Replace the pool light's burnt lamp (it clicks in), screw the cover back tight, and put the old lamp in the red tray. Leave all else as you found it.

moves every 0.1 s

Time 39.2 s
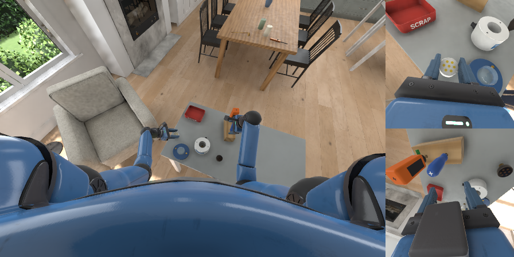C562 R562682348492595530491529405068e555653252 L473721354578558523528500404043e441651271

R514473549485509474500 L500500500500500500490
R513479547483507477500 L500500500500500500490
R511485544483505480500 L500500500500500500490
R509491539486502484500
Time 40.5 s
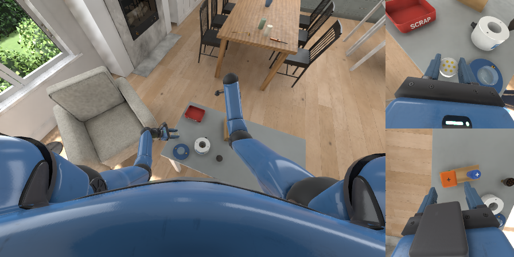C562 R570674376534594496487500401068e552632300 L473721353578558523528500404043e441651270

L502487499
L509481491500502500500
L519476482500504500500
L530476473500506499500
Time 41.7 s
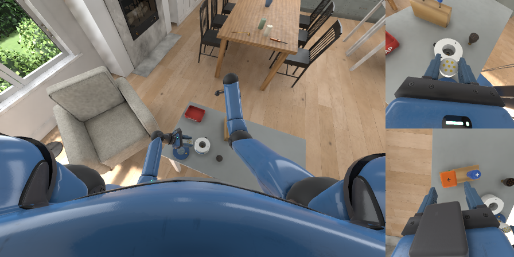C562 R570674376534594496487500401068e552632300 L498702329581558509511500401043e446654245

hold
hold
hold
hold
L514500502
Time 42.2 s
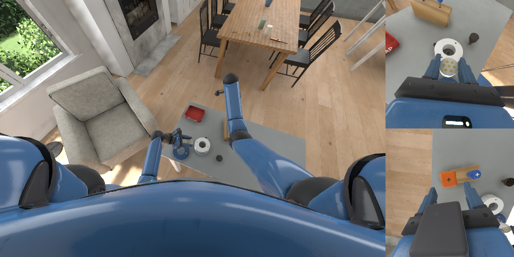C562 R570674376534594496487500401068e552632300 L499702329581558509511500401043e446654245

L530500504
R500500500 L538500505
L541500506
L537504505
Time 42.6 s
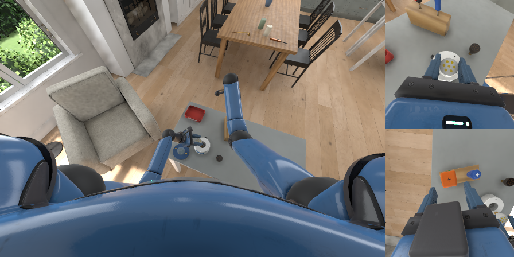C562 R570674376534594496487500401068e552632300 L516702331581558509511500401043e446654249

L528510503
L515519502
L504527501
L500524500
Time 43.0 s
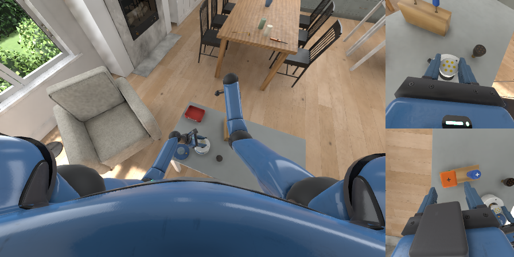C562 R570674376534594496487500401068e552632300 L522712331581558509511500401043e448654254

L499518500
L500515500
L500516500
L500516500
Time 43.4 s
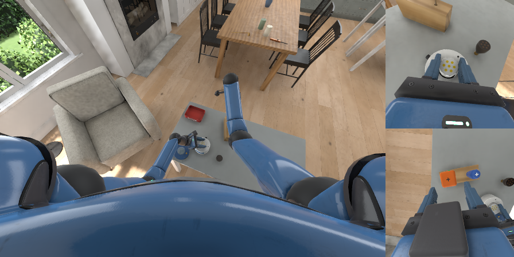C562 R570674377534594496487500401068e552632301 L522717332582557509511500401043e449653258

L500521501
L501522501
L501521501
L501513500
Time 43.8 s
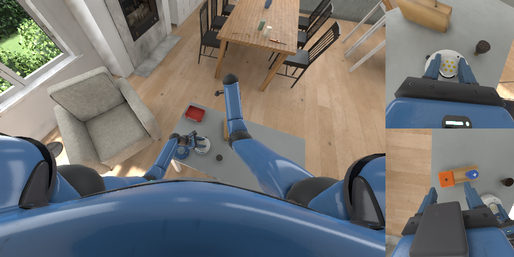C562 R570674377534594496487501401068e552632302 L522717334583555509511501401043e450653260

L501504500
L501500500
L501498501
hold
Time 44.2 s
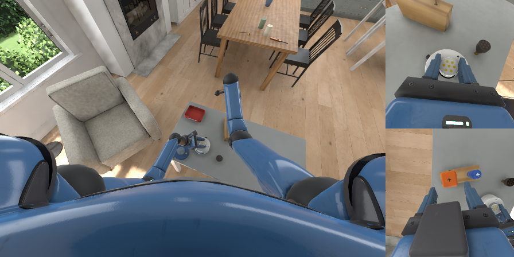C562 R570674376534594496487500401068e552632300 L521716331581558508510500401043e449653256

hold
hold
hold
L500499500500500500517
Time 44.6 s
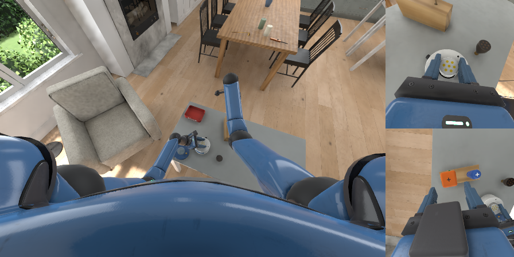C562 R570674376534594496487500401068e552632300 L522716331581558509511500401043e449653256

L500500500
hold
hold
hold
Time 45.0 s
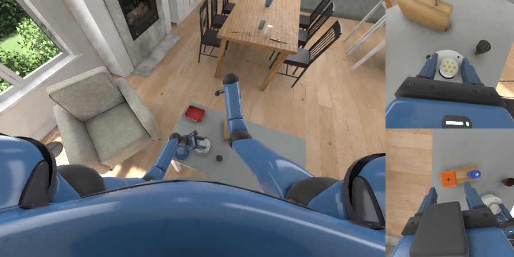C562 R570674376534594496487500401068e552632300 L522716332581558509511500401060e449653256

hold
hold
hold
hold
hold
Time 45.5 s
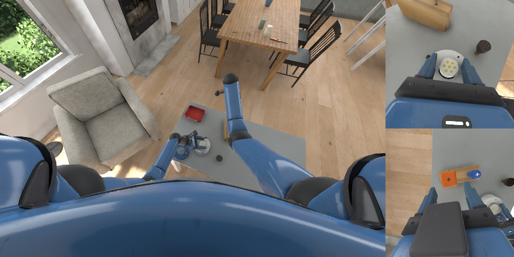C562 R570674376534594496487500401068e552632300 L522716332581558509511500401060e449653256

L491486498
L481475497500500500518
L473480496
L466491493500499501500
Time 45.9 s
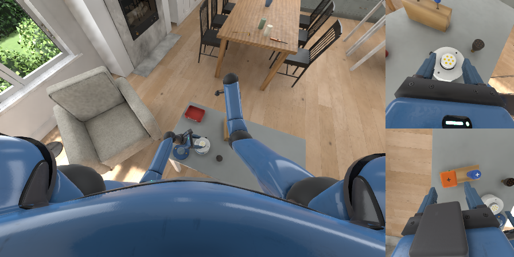C562 R570674376534594496487500401068e552632300 L512709330581558509511500401071e447654251

L458501491500499502500
L451508489499499503500
L448513489499499503500
L449515489500500504500
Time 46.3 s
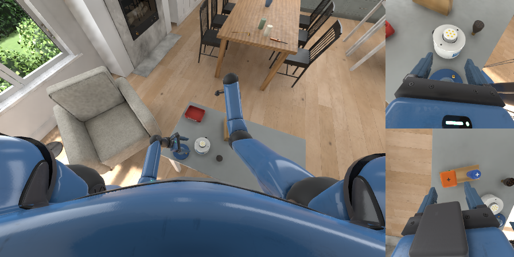C562 R570674376534594496487500401068e552632300 L490712326578561510513500401078e446654244

L451515489500500504500
L455515490499499503500
L464513492
L474509494500500502500
